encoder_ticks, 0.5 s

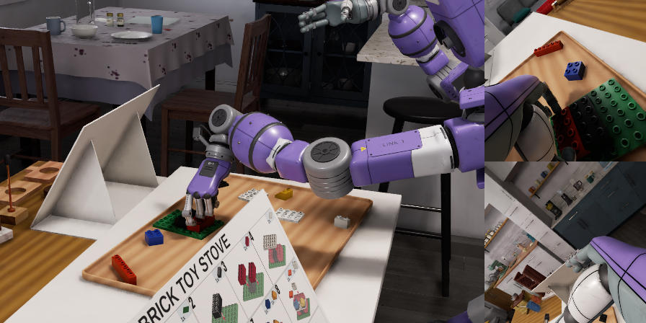R joints 76 71 3 116 -83 62 -91, 494 -249 417, 28 94 -20, 94 -31 -12, 96, tips 15 -12 123, 21 106 124, 4 106 125, -13 107 122. L joints 105 15 -63 56 30 -110 107, 658 189 26, -2 -6 -100, -19 -98 6, 33, tips 15 -15 107, 16 -82 109, 6 -45 64, -10 -42 56. Torso joints 324. Base. Camera 190 1570 680, 25 -91 -33, -96 -28 3
2918,2857,2083,3363,1105,2759,1017,96,15,-12,123,21,106,124,4,106,125,-13,107,122,3239,2214,1333,2685,2395,796,3260,33,15,-15,107,16,-82,109,6,-45,64,-10,-42,56,324,0,0,2048

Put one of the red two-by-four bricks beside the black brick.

2930,2855,2071,3361,1102,2759,1018,96,15,-12,123,21,106,124,4,106,125,-13,107,122,3229,2197,1313,2662,2373,805,3263,17,15,-25,107,17,-69,107,6,-45,64,-10,-42,56,323,0,0,2048
